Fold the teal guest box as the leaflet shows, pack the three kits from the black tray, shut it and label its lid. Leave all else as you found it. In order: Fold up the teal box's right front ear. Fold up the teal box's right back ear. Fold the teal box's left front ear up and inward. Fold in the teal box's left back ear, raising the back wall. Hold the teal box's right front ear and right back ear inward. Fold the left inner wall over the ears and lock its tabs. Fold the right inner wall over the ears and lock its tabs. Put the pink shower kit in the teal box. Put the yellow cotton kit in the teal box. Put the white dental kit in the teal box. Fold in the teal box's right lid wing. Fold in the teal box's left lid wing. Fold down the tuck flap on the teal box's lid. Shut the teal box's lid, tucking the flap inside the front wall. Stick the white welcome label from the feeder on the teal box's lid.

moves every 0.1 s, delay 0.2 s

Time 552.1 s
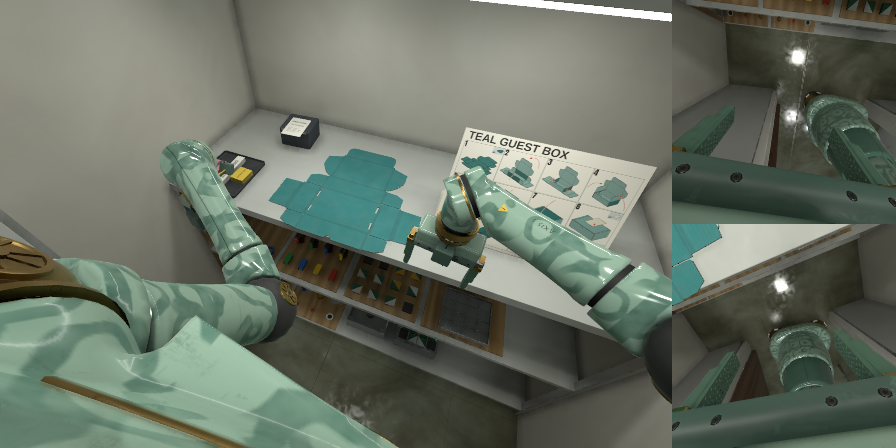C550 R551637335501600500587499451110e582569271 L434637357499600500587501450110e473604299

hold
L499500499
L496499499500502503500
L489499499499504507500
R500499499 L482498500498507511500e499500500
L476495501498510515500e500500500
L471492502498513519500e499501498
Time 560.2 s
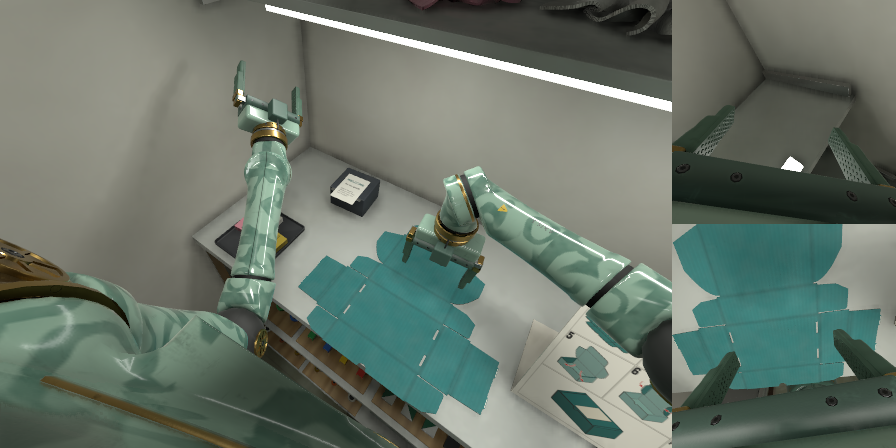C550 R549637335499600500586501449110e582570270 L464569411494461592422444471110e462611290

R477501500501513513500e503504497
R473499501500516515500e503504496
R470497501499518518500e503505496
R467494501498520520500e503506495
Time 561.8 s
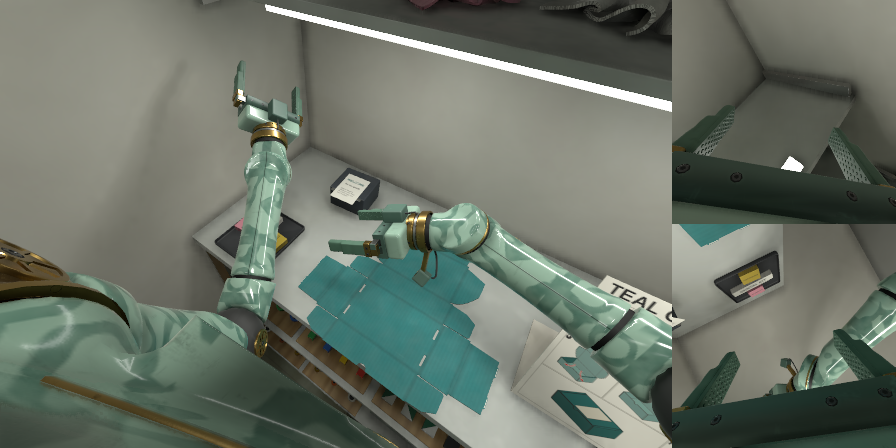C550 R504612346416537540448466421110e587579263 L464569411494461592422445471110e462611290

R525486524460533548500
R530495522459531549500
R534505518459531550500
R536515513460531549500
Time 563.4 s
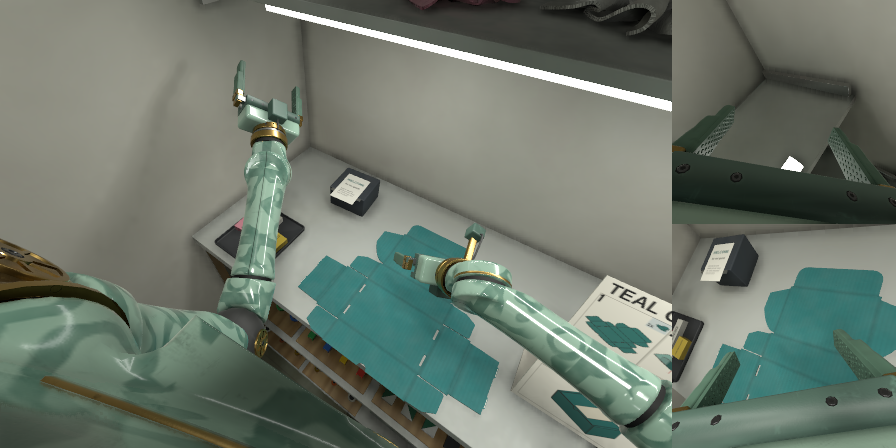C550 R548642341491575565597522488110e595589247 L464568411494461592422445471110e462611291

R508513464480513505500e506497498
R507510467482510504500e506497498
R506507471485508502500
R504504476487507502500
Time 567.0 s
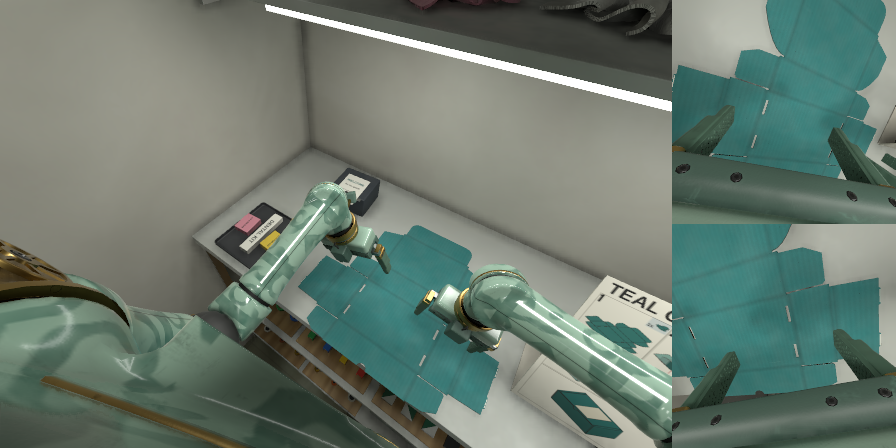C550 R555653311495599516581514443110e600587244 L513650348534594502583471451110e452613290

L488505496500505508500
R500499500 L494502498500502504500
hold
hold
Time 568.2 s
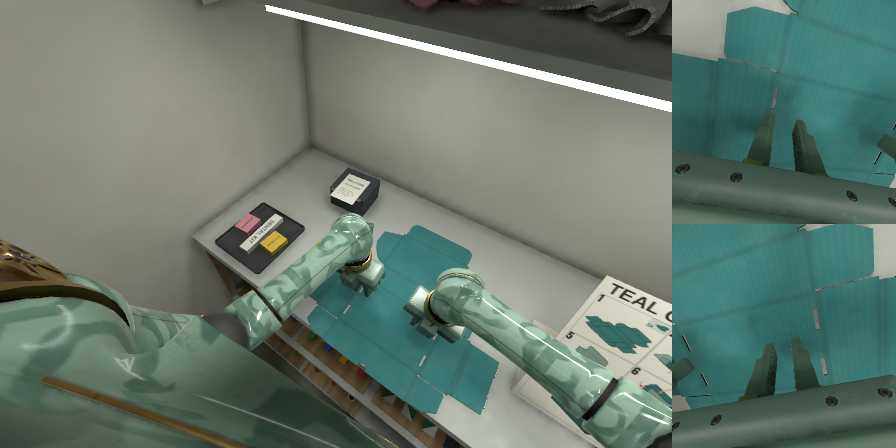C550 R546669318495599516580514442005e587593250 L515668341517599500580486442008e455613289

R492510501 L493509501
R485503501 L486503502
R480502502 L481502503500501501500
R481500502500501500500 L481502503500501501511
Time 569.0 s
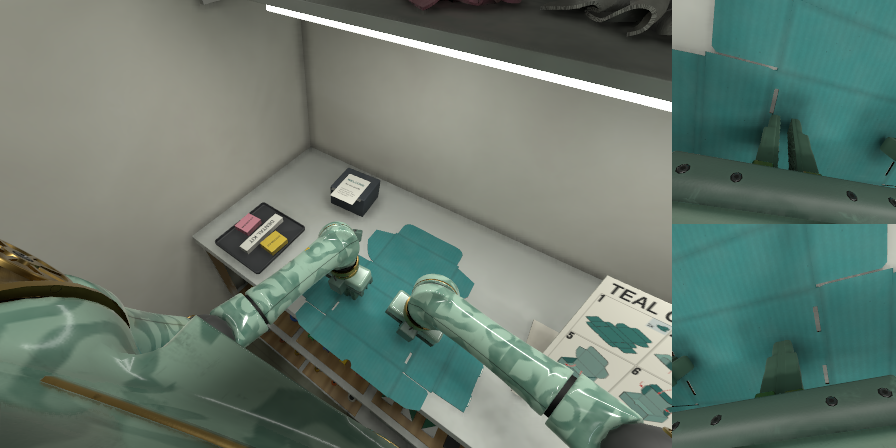C550 R539672317496599515580512441000e579595252 L508673341515599501580488441025e451613289

R513497448495500499500 L503497482503500506540
R513499447494500499500 L503503484503500505520
R513500448495500498500 L501513491502500503500
R513502449495500498500 L500520497
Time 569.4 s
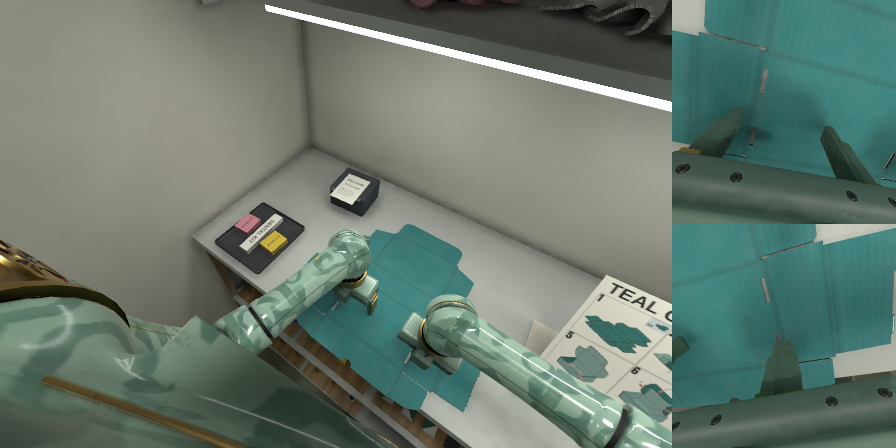C550 R543668300497600509580507441000e590595244 L509671335507600506581498441100e451614285

R510510459495499499500 L499515500
R507518471495499499500
R505521486496500499500
R502518497
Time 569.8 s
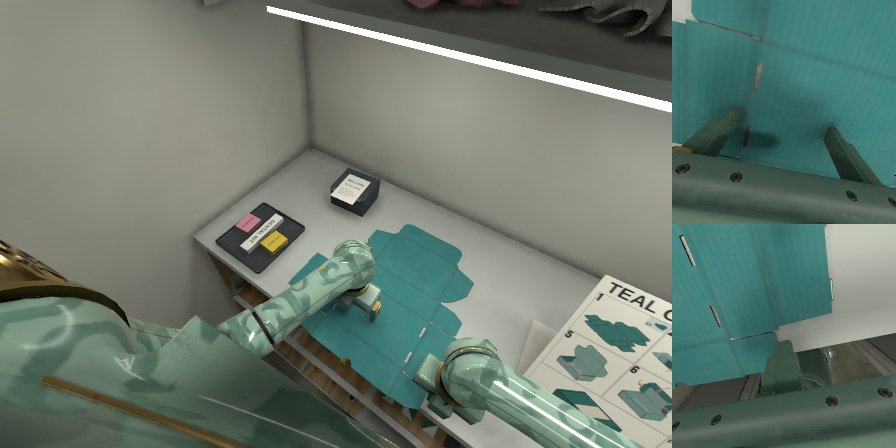C550 R548671282499600503581502441000e599596233 L510674335505600508581501441099e452614285

R500510501
R500504501
hold
hold
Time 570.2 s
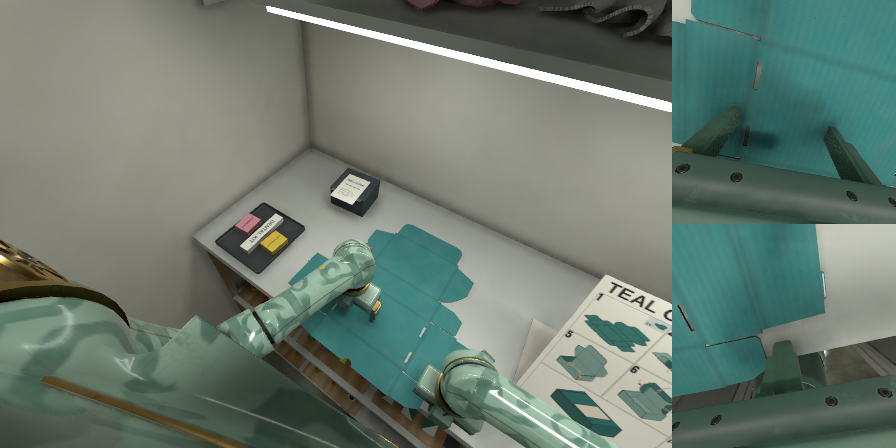C550 R549676279500600500581500441000e598598231 L510674335505600508581501441099e452614285

R493504505
R486503509500501500500
R485501510
R490498507501501502500
R497494504505500507500
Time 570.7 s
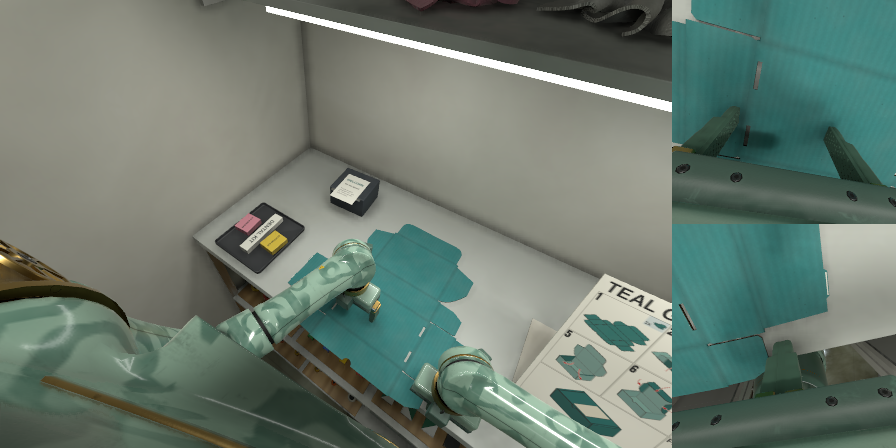C550 R547676280501600500580499440000e595598233 L509674335505600508581501441099e452614285

R497490505510500513500
R496488506512500516500
R495487506512500516500e520492476
R493486508512500516500
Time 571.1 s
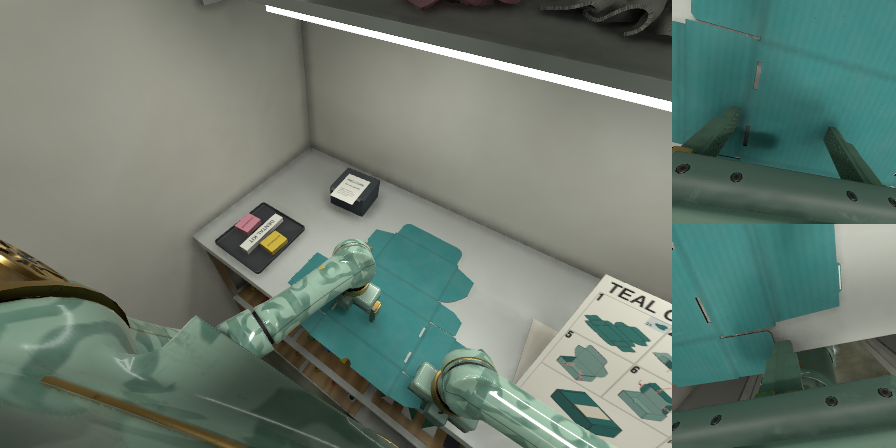C550 R545674281492600506580510440000e598598229 L509674335505600507581501441099e452614284

R491487509512500515500
R486487513508501510500
R479488519
R471494524498500497500
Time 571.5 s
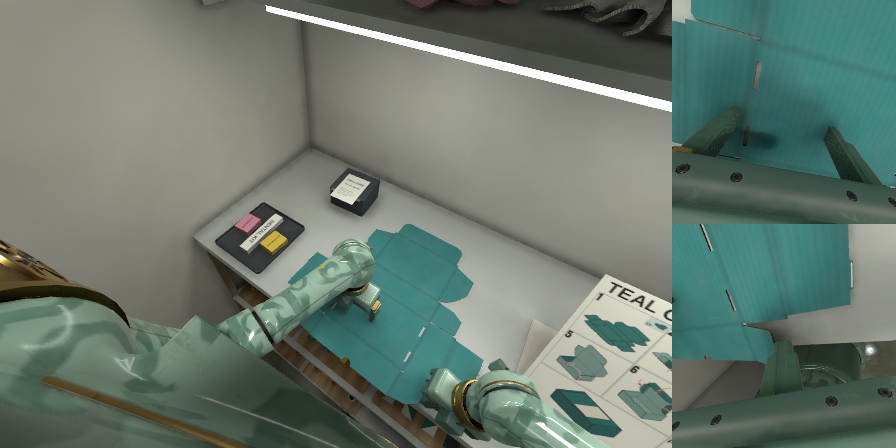C550 R543670282471593522575536444000e605595220 L509674335505600508581501441099e452614285

R466501527494500493500
R467511526493500491500
R473519523493500491500
R482518515496500494500
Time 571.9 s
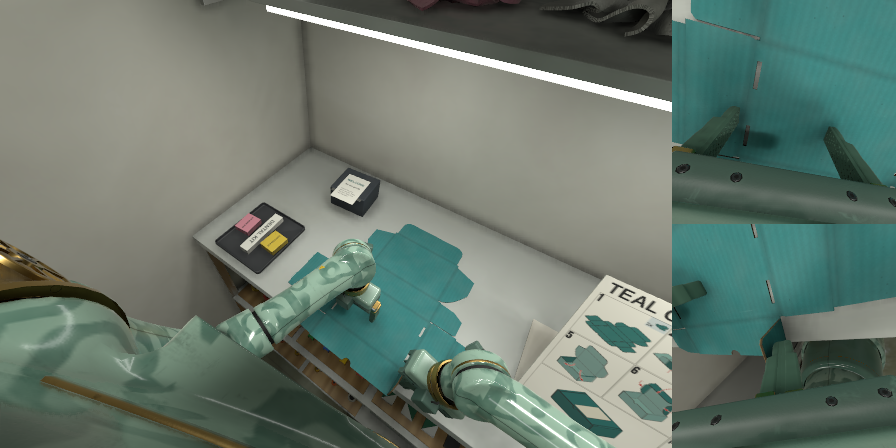C550 R532667291472594521575535444000e597599230 L510674335505600508580501441099e452614284

R492512510499500497500
R511500512501500495500
R528489519503501492500e510490509
R544487523504501490500e518486507
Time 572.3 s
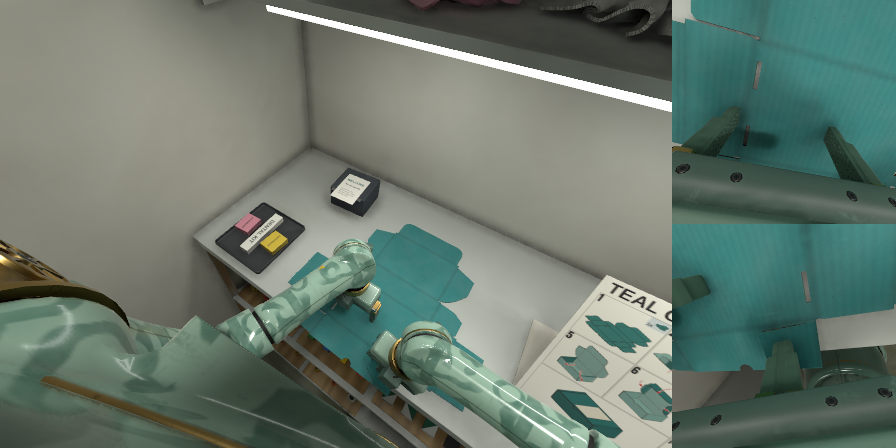C550 R524674297481597514578524442000e584602240 L510674335505600508580501441099e452614284

R554488521504501489500e522485503
R559493517504501489500
R562498515504502489500
R561502516503502489500
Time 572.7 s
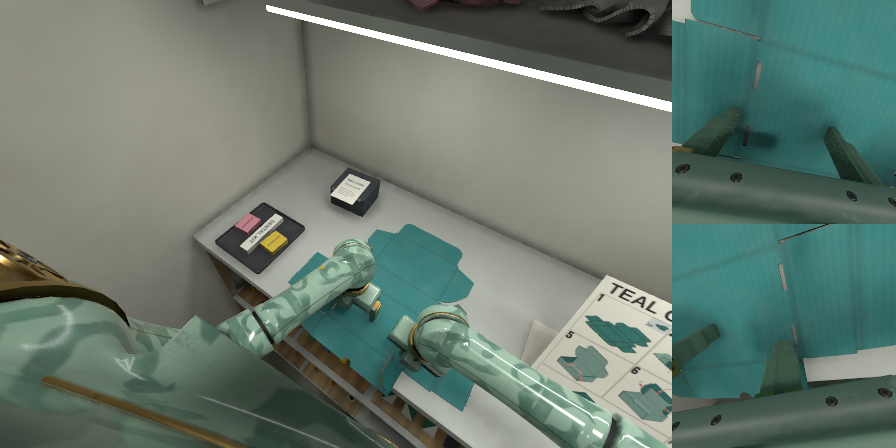C550 R540669305495598519580516442000e590597243 L510674335505600508580501441099e452614284

R559505517503501489500
R550509519504501489500
R539513519504501490500
R521515513502501494500
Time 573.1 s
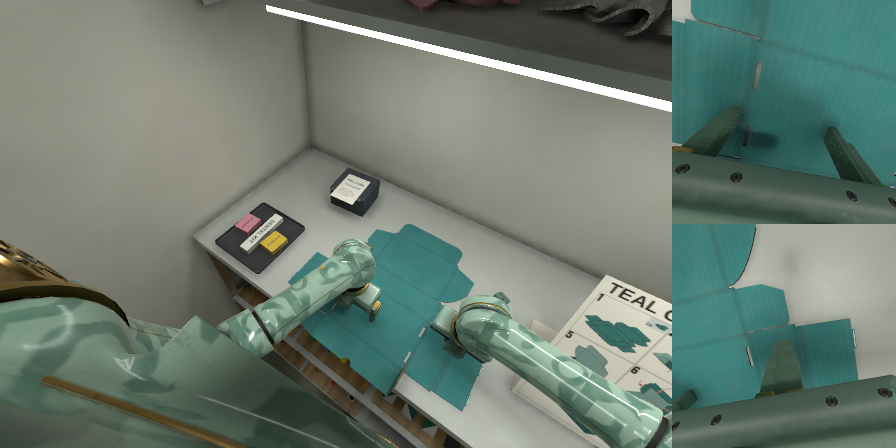C550 R566669312511596524580506441000e597592242 L510674335505600508580501441099e452614284

R507516505e493502506
R500511501500500499500
hold
R499505501
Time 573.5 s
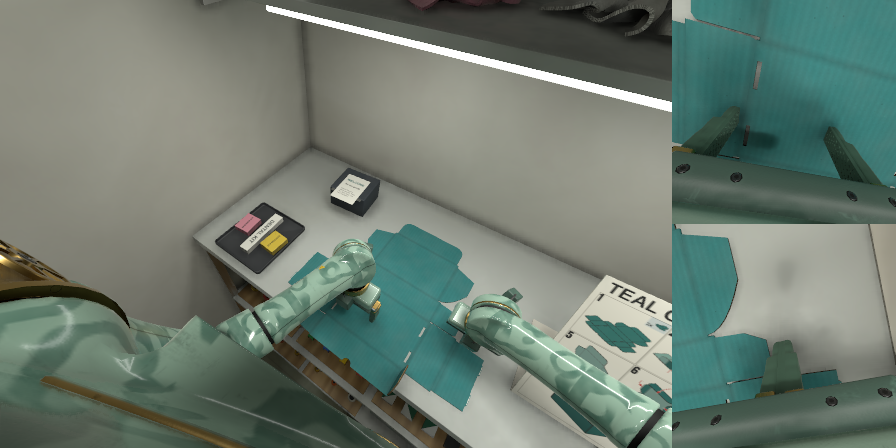C550 R576675317520594527580500440000e595593244 L510674335505600508580501441099e452614284

hold
R498505501
R494504504
R489503507
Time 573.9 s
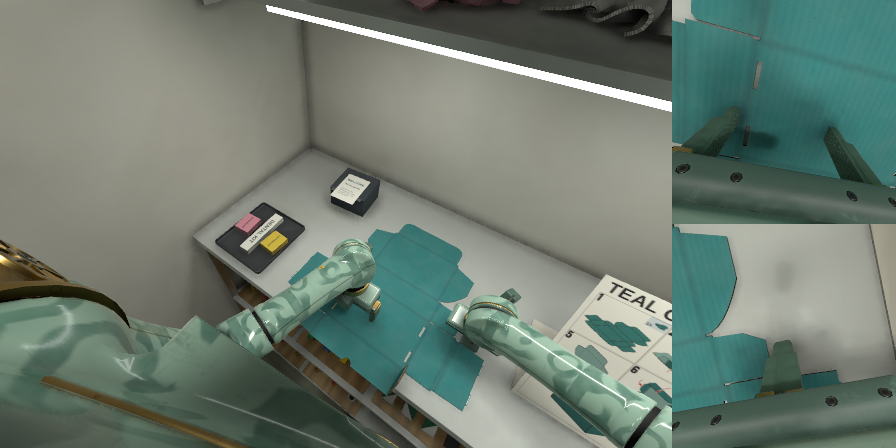C550 R577675317521594527580499440000e595592245 L510674335505600508580501441099e452614285

R488501508
R492498506501500502500
R497494504505501507500
R496490503510500513500
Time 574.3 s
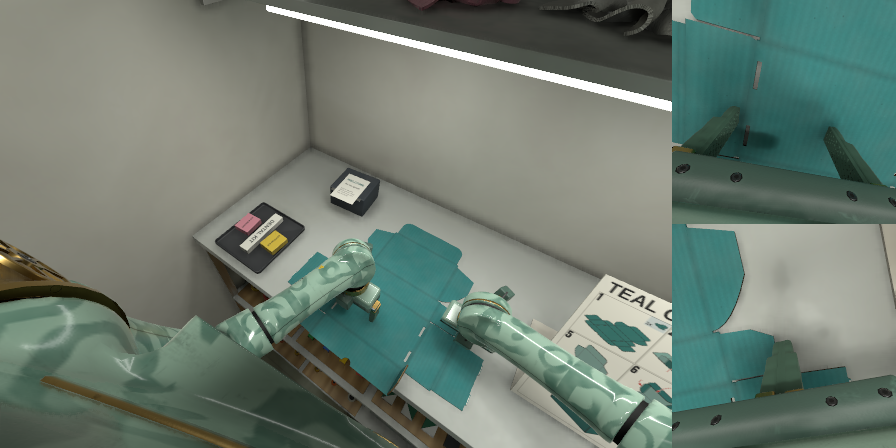C550 R574675318522594527580499440000e593593246 L510674335505600508581501441099e452614284

R495488504512500516500
R494488505512500516500
R492489506512500516500e515497482
R490489507511500515500
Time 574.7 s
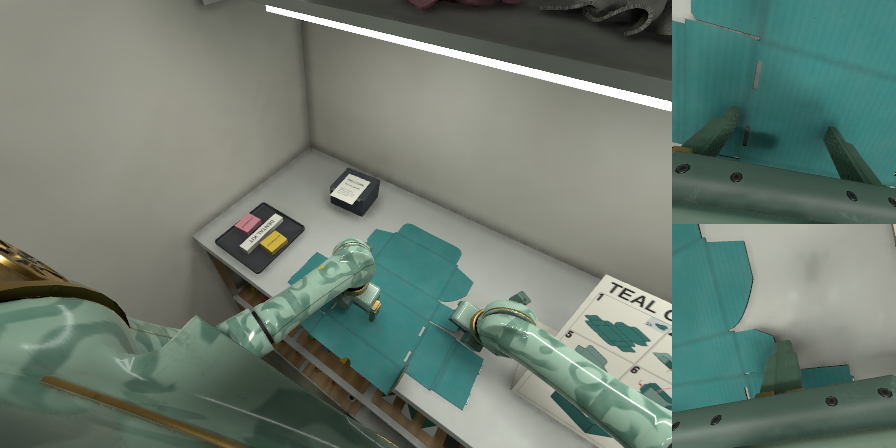C550 R573671319506592539578520441000e599592240 L509674335505600508581501441099e452614284

R485488511507500510500
R478490516
R469496524498500497500
R465502528494500492500
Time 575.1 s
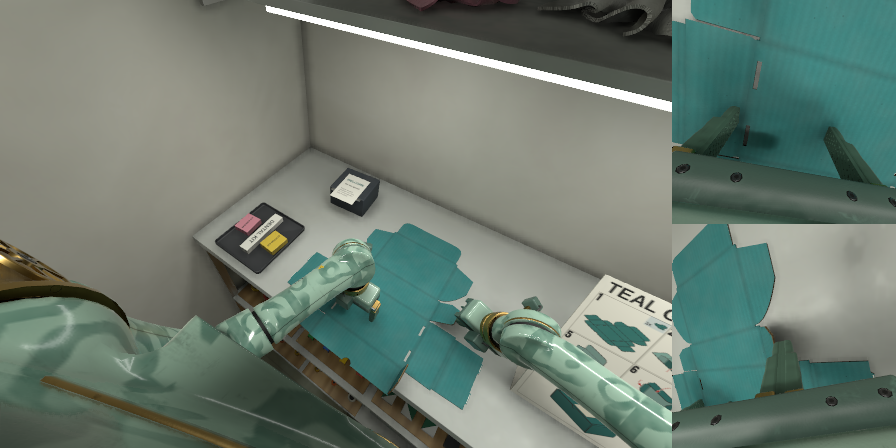C550 R569666322491586550573540444000e603591234 L509674335505600508581501441099e452614285

R466511527493500491500
R472519522493500491500
R481520515
R487513505498500498500e482500511
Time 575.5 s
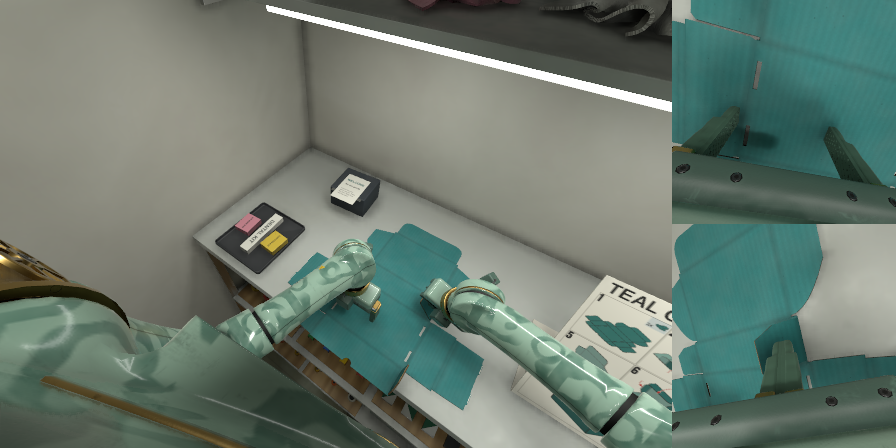C550 R556669332499590544576529442000e590593247 L510674335505600508581501441099e452614284

R483500481e504505492
R475488463500497499500e516509478 L499508498499501500484
R478489469499485497500e516503485 L493495498498501500500
R484494486498473495510e512492501 L484482499497501501460
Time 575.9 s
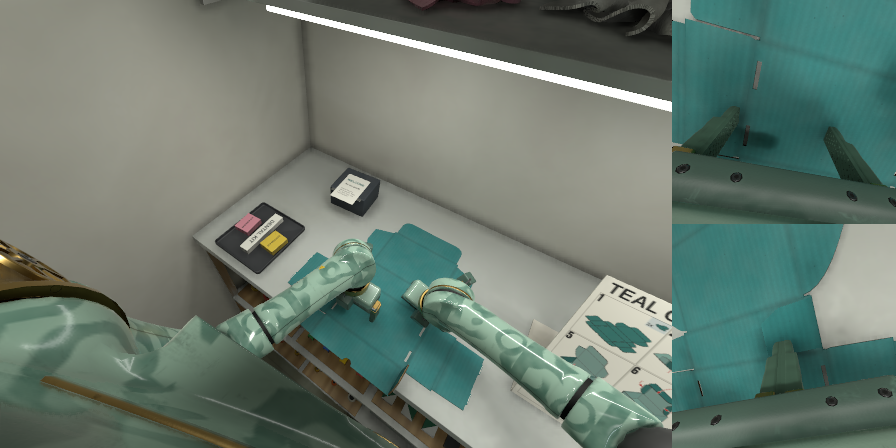C550 R548671329503591541577524442000e582595252 L510674335505600508581501441099e452614284

R486497494497466494507 L465479504498501501460
R485497495497464494515 L447487504498501501460
R484498495497464493500 L438495503498501501460
R483499496497465493531 L439499504497500502481
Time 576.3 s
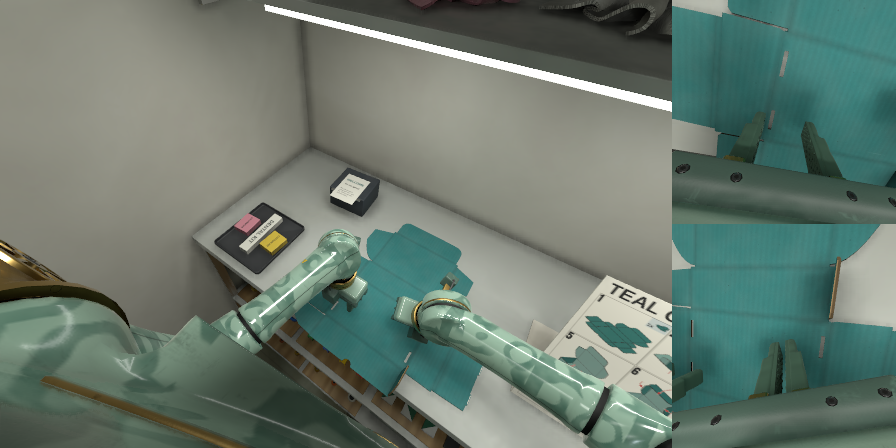C550 R540669323494592538596516476004e587593249 L499668334503600504580500440029e447615281

R483502498497465494500 L449508504497500502500
R484504499497465494521 L464517503498501502500
R484505500498464494500 L480520501
R485506501498464494520 L494517500
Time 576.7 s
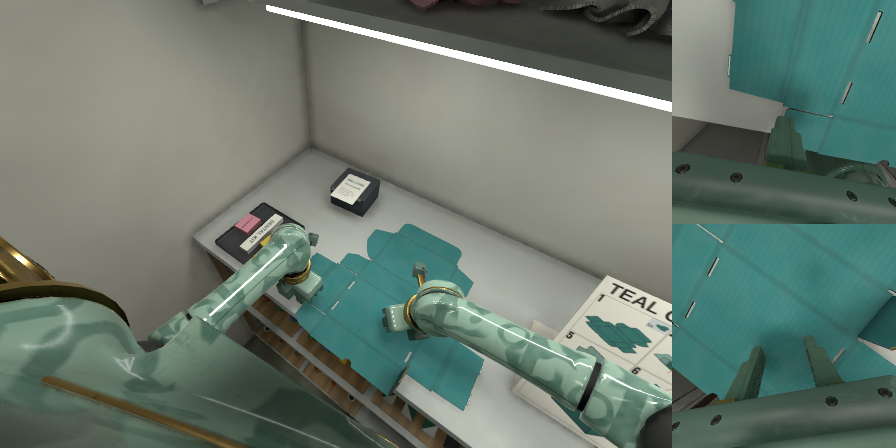C550 R533669321485595528596507527061e586588255 L476670336501600501580499440000e431614279

R487506502497465493500 L499510500
R489507502498467493500e476495515 L500504500
R493514502499479496500e479501508
R498520501e482507501
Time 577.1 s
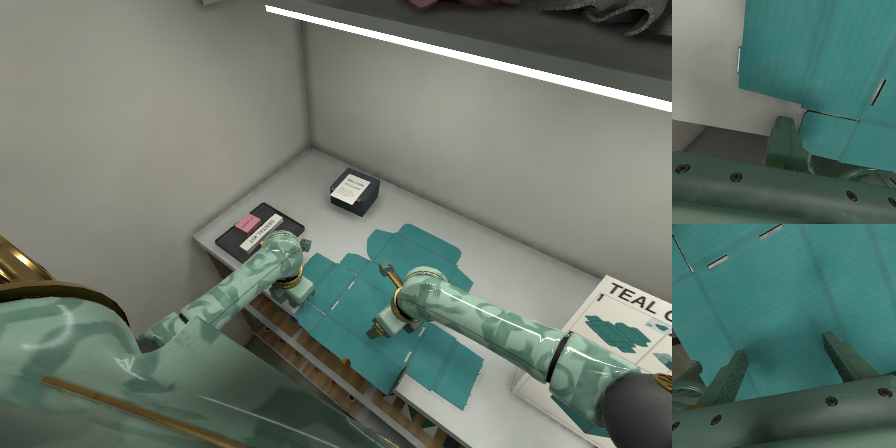C550 R527672322483597516570501571088e578586262 L472675337500600500579500439000e428613280

R500515500
R501512499 L501504500499500500500
hold
hold
